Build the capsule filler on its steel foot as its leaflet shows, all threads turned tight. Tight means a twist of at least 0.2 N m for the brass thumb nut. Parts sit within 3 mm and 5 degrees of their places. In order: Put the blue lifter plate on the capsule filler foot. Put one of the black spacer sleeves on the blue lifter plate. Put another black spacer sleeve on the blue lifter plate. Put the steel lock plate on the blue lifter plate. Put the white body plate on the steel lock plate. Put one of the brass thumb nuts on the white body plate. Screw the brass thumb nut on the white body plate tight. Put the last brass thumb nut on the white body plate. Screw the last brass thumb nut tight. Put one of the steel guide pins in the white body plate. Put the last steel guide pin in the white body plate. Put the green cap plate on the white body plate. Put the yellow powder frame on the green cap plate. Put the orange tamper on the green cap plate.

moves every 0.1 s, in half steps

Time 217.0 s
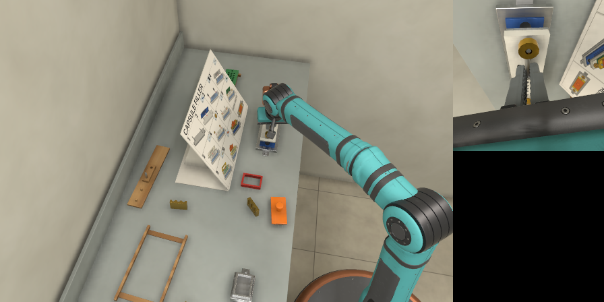C551 R541780503498593537400500496006

R502512498
R502508498
R502504498
hold
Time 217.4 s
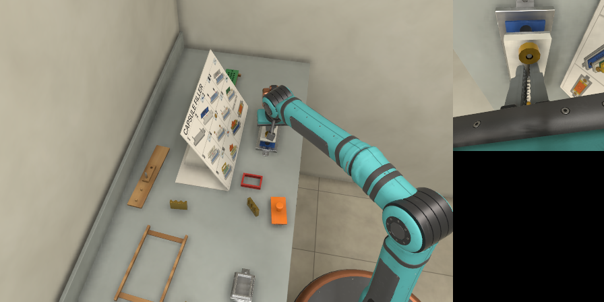C551 R541782503498593537400499496006

hold
R502500498500502500510
R502500498500502500509
hold
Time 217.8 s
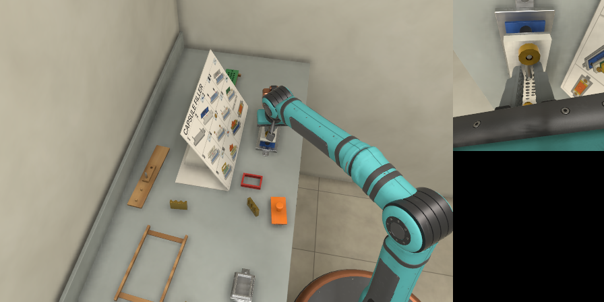C551 R541782503498593537400500497015

R502496498
hold
hold
hold
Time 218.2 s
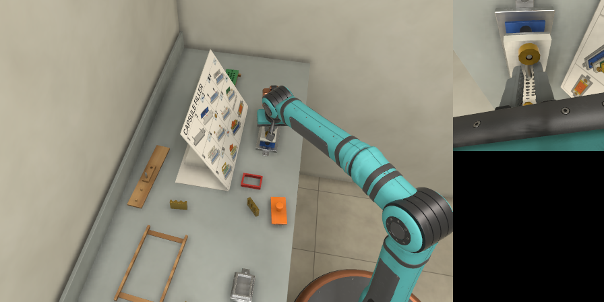C551 R541782503498593537400500497015

hold
hold
hold
R500468496
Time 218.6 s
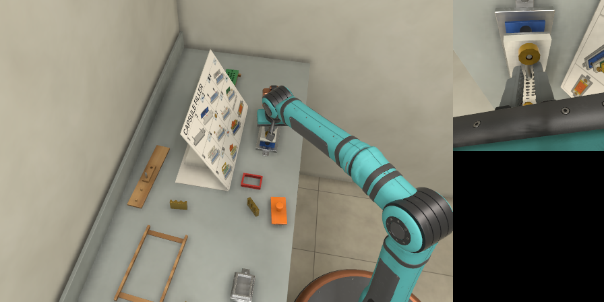C551 R541782503498593537400500497015

R494440488502498500500
R477420461502496500500
R458422429502494500500
R440436401502492500500
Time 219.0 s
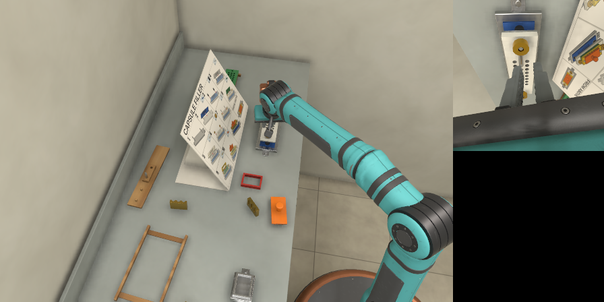C551 R536770496498592538400500495015

R430452386502492500500
R425468379500492500500
R423478378500490500500
R422484377500490500500
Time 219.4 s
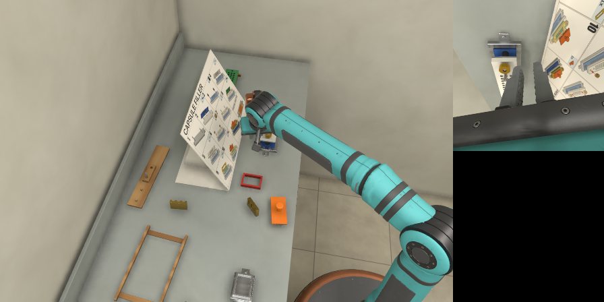C551 R524765477496592539401500489015

R419488378502490500500
R417488380502490502500
R414490380502488502500
R412492383500488502500
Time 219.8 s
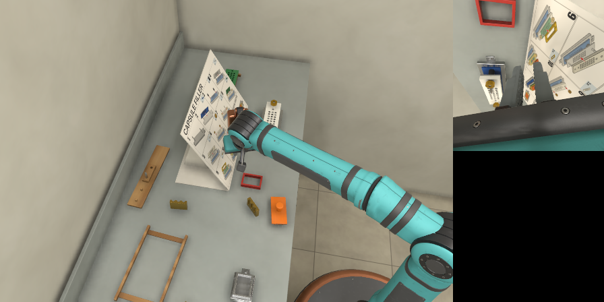C551 R511763460494592540401500484015

R407494386500488502500
R401496393500486500500
R393498398502486500500
R387502407502484500500
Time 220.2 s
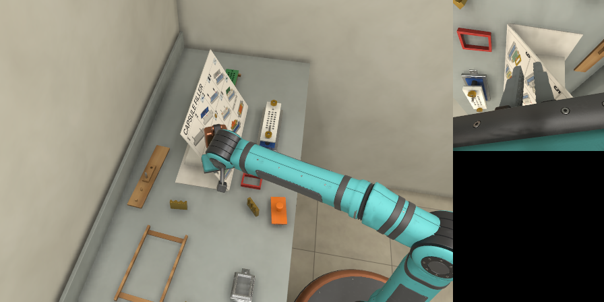C551 R495763442491591540403501477015

R380504416501482502500
R370510436501480502500
R363514457503476503500
R359520489503474503500
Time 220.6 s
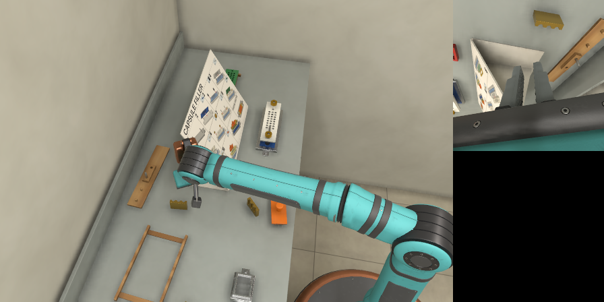C551 R471764430486590541406501465015

R361522517503472503503
R369526549505472504500
R378528573505470504503
R389530590505472504500
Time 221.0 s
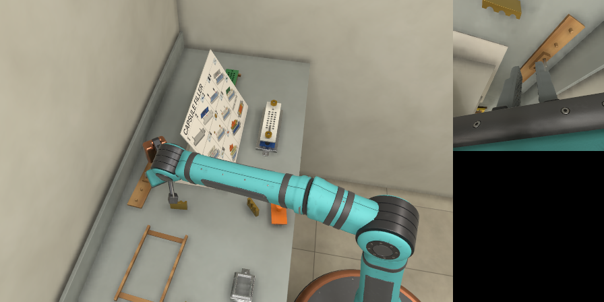C551 R450769438478589540413501450021

R400532600504472505500
R408544599504474505500
R421554592504476505500
R444562566505482503500
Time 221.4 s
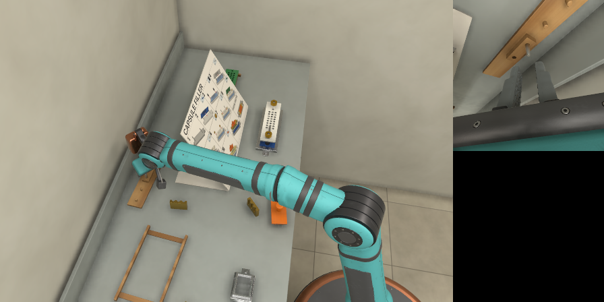C551 R434777453471588537421500438021

R469558541503490502500
R489538517
R498518506
hold
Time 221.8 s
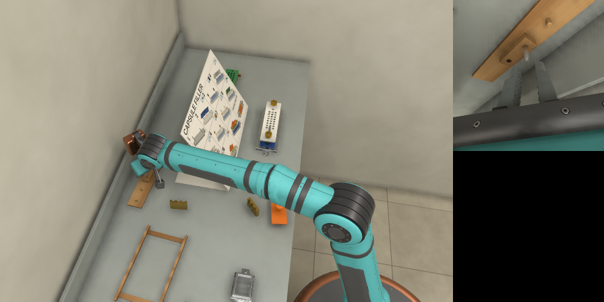C551 R432783457469588537423500436021

hold
hold
hold
R501512498
R501528498
